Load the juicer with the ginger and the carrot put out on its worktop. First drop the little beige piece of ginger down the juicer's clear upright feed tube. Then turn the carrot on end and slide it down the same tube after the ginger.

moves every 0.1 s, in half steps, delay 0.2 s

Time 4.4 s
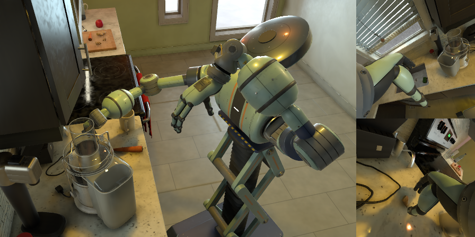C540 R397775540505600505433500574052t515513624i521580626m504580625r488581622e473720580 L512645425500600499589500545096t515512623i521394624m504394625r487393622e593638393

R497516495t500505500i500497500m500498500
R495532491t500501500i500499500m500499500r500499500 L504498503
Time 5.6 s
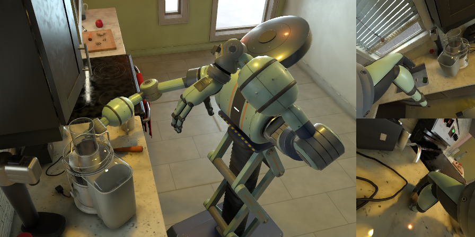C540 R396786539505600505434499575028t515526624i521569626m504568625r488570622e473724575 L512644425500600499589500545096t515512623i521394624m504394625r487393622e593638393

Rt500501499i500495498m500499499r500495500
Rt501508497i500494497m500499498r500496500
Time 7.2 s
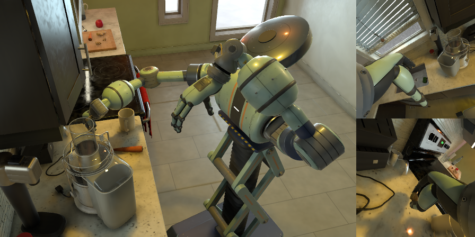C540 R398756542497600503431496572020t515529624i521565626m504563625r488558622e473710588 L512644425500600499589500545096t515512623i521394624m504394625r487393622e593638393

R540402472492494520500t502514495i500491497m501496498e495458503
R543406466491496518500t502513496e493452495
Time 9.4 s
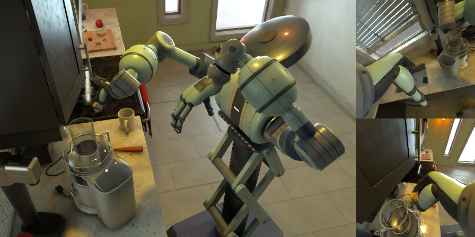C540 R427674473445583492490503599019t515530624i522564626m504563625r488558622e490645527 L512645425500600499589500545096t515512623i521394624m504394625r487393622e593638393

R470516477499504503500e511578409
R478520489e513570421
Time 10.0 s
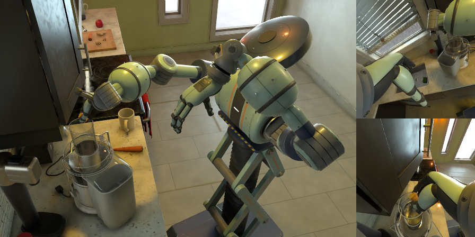C540 R419677465445583494493503600020t515529624i521565626m504563625r488558622e491656512 L512644425500600499589500545096t515512623i521394624m504394625r487393622e593638393

hold
Rt501508498i500495499m500498499
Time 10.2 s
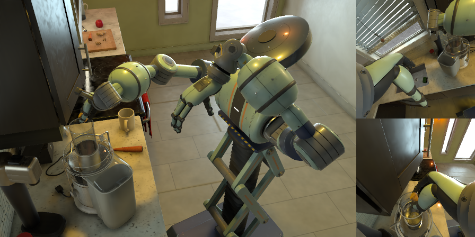C540 R419677466444583493494504600020t515529624i521564626m504563625r488558622e491656513 L512645425500600499589500545096t515512623i521394624m504394625r487393622e593638393

Rt500503500i500498500m500499500
Rt500499500i500500499m501500500
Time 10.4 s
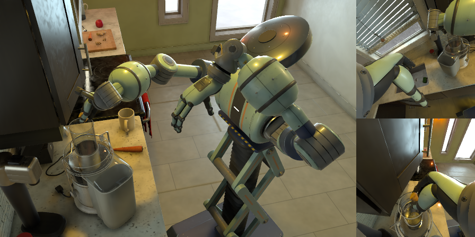C540 R419677466444583493494504600020t515529624i521565626m504563625r488558622e491656513 L512644425500600499589500545096t515512623i521394624m504394625r487393622e593638393

Ri500501500m500501500r500501500
Rt500499500r500502500
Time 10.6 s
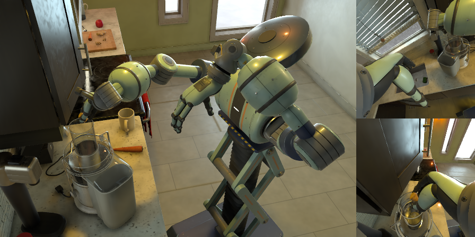C540 R419677466444583493494504600022t515528624i521565626m504564626r488558622e491656513 L512645425500600499589500545096t515512623i521394624m504394625r487393622e593638393

Ri500501500m500502500
Rt500497500i500503500m500503500r500504500
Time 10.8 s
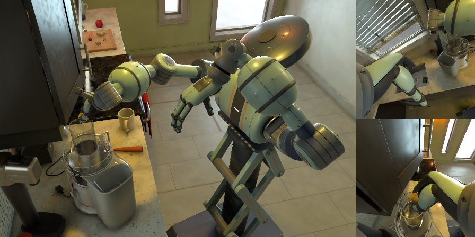C540 R419677466444583493494504600023t515527624i521566626m504564625r488559622e491656513 L512645425500600499589500545096t515512623i521394624m504394625r487393622e593638393

Rt500494500i500506500m500507500r500508500
Rt500492500i500508500m500509500r500510500
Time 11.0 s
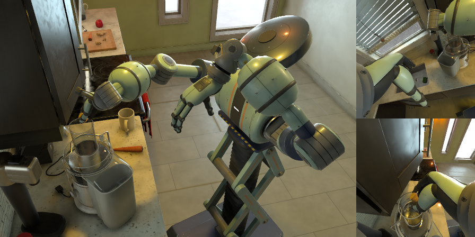C540 R419677466444583493494504600025t515526624i521567626m504566625r488561622e491656513 L512645425500600499589500545096t515512623i521394624m504394625r487393622e593638393

Rr500511500
Rr500509500
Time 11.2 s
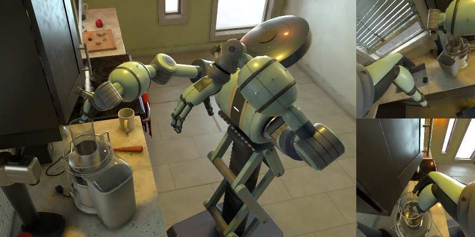C540 R419677466444583493494504600035t515522624i521572626m504571625r488567622e491656513 L512645425500600499589500545096t515512623i521394624m504394625r487393622e593638393

Rr500505500
hold
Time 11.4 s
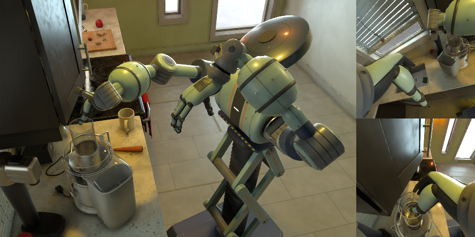C540 R419677466444583493494504600041t515519624i521575626m504574625r488574622e491656513 L512645425500600499589500545096t515512623i521394624m504394625r487393622e593638393

hold
R510502511i500501500m500501500r500501500
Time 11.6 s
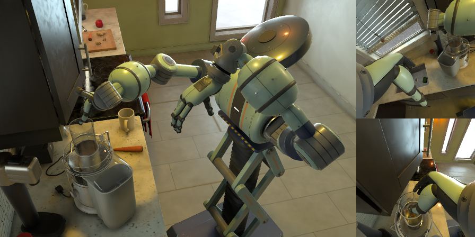C540 R419677466444583493494504600041t515519624i521575626m504575625r488575622e491656513 L512645425500600499589500545096t515512623i521394624m504394625r487393622e593638393

R513496525t500498500i500503500m500503500r500503500
R520488542t500499500i500501500m500501500r500501500
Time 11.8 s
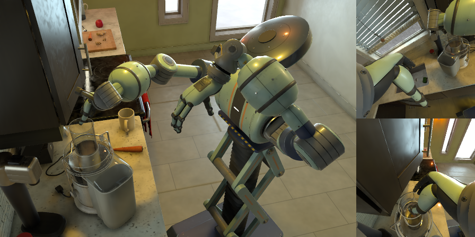C540 R419677466444583493494504600042t515518624i521575626m504575625r488576622e491656513 L512645425500600499589500545096t515512623i521394624m504394625r487393622e593638393

R525486561t500496500i500503500m500504500r500504500
R529488573t500494500i500506500m500506500r500506500
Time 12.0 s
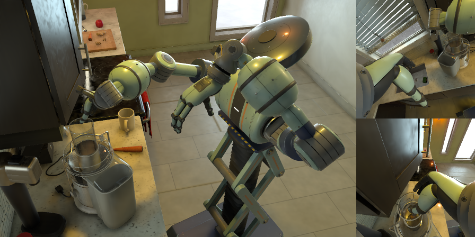C540 R420676469444583493493504600044t515517624i521577626m504577626r488577622e489653519 L512645425500600499589500545096t515512623i521394624m504394625r487393622e593638393

R531496585500502496500
R532512592500502491500e492470574
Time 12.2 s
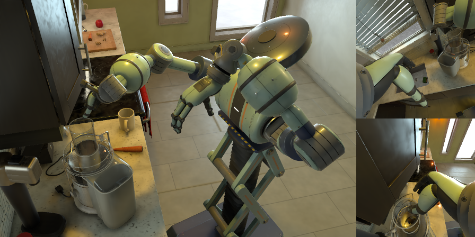C540 R422675476444582493493504600050t515515624i521579626m504580626r488580622e487648529 L512645425500600499589500545096t515512623i521394624m504394625r487393622e593638393

R530530597501504488500e499470575
R527548594499504485500e505476565
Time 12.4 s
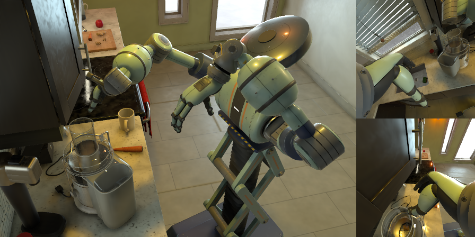C540 R426676486446584493494504600056t514512624i521582626m504582626r488583622e486643540 L512644425500600499589500545096t515512623i521394624m504394625r487393622e593638393

R524562589498504483500e499490555
R521572584500504482500e485514549
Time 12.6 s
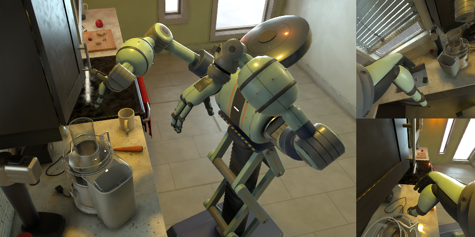C540 R428679494449586494495504600056t514512624i521582626m504583626r488583622e486640545 L512644425500600499589500545096t515512623i521394624m504394625r487393622e593638393

R518578574501504481500e471532540
R515588567501504481500
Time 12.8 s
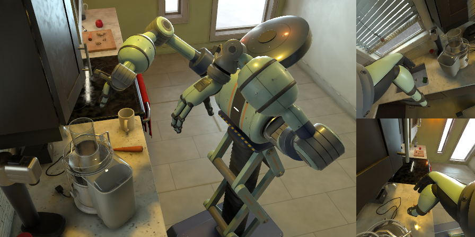C540 R430687503454589494497505600056t514512624i521582626m504583626r488583622e488637554 L512645425500600499589500545096t515512623i521394624m504394625r487393622e593638393

R512592561501504481500
R510592558500502482500
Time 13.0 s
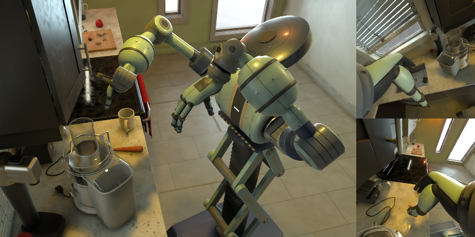C540 R432699512461592495499505600056t515512624i521582626m504583626r488583622e485641565 L512644425500600499589500545096t515512623i521394624m504394625r487393622e593638393

R511596555501500481500
R514596552501500481500
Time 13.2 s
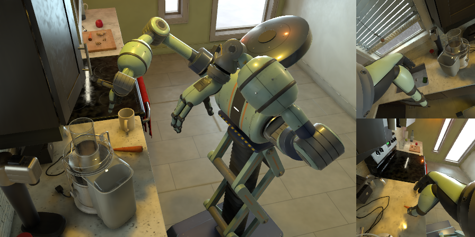C540 R433707517466594495500505600056t514512624i521582626m504583626r488583622e483643567 L512645425500600499589500545096t515512623i521394624m504394625r487393622e593638393

R515598546501500481500
R515600542501500481500
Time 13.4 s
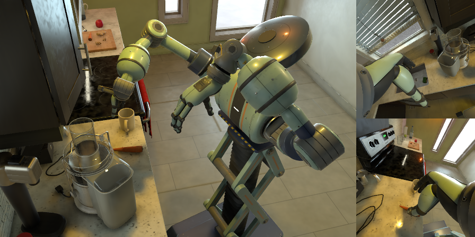C540 R435720524474597496500504600056t514512624i521582626m504583626r488583622e479650574 L512645425500600499589500545096t515512623i521394624m504394625r487393622e593638393

R517600536503500480500
R521604532504500482500
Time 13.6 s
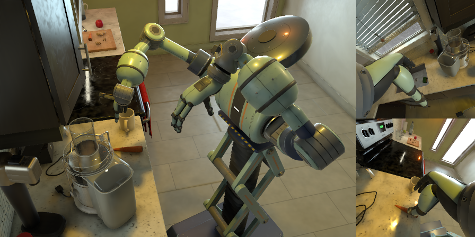C540 R436731528481598496501504600056t514512624i521583626m504583626r488583622e477656577 L512644425500600499589500545096t515512623i521394624m504394625r487393622e593638393

R526606525504498482500
R530604518502498483500
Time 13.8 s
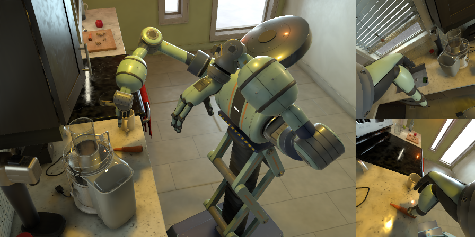C540 R439742532488599498501502600056t515512624i521583626m504583626r488583622e475661578 L512645425500600499589500545096t515512623i521394624m504394625r487393622e593638393

R532600510502500487500e472578476
R535596502503500492500
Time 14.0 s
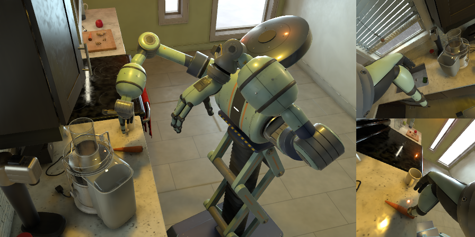C540 R441751533494600499500501600056t515512624i521583626m504583626r488583622e473664577 L512645425500600499589500545096t515512623i521394624m504394625r487393622e593638393

R532582497
R527558495
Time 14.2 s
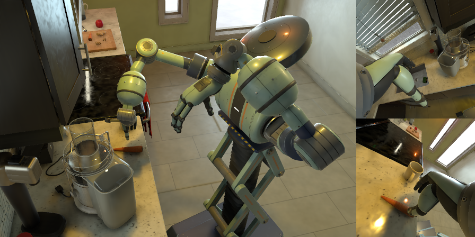C540 R445764534498600500500500600056t515512624i521583626m504583626r488583622e470675576 L512645425500600499589500545096t515512623i521394624m504394625r487393622e593638393

R519534497e490538476
R511514499e492530481
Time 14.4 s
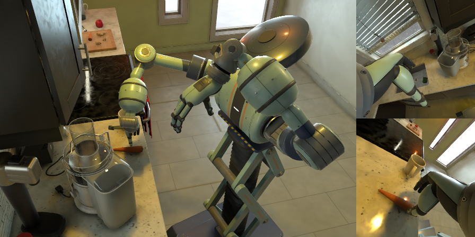C540 R448772533499600500500500600056t515512624i521583626m504583626r488583622e469679574 L512645425500600499589500545096t515512623i521394624m504394625r487393622e593638393

hold
hold
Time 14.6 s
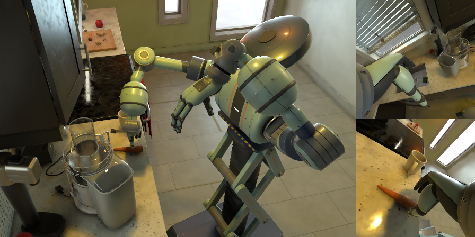C540 R449774533499600500500500600056t514512624i521583626m504583626r488583622e468681574 L512645425500600499589500545096t515512623i521394624m504394625r487393622e593638393

R503496501499500498500
hold
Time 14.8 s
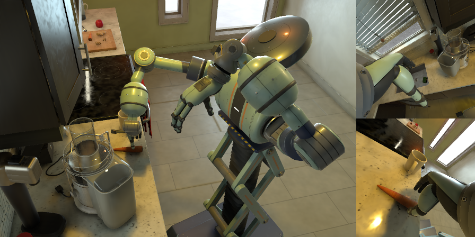C540 R449774533499600500500500600056t514512624i521583626m504583626r488583622e468681574 L512645425500600499589500545096t515512623i521394624m504394625r487393622e593638393

hold
R503516501500502500500
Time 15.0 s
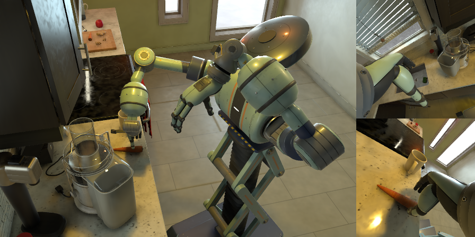C540 R449773533500600500500500600056t514512624i521583626m504583626r488583622e468681574 L512645425500600499589500545096t515512623i521394624m504394625r487393622e593638393

R503532501500506500500t501503500i500499500m500498500r500498500
R504544500500506500500t500505500i500496500m500495500r500495500e491546475
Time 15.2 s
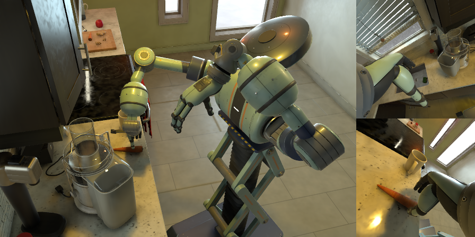C540 R449775533500600500500500600056t515512624i521583626m504583626r488583622e468682574 L512644425500600499589500545096t515512623i521394624m504394625r487393622e593638393

R504546500500504500500t500506500i500494500m500493500r500494500e492558481
R504538503t500507500i500492500m500492500r500492500
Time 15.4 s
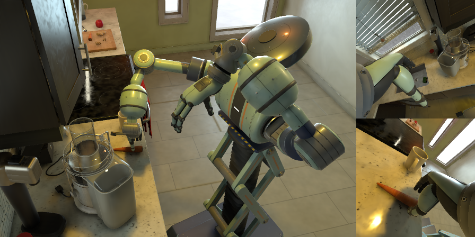C540 R449779532500600500503500600052t515514624i521581626m504581626r488581622e468686573 L512644425500600499589500545096t515512623i521394624m504394625r487393622e593638393

R504526503t500509500i500490500m500491500r500491500
R503510501t500510500i500489500m500490500r500489500
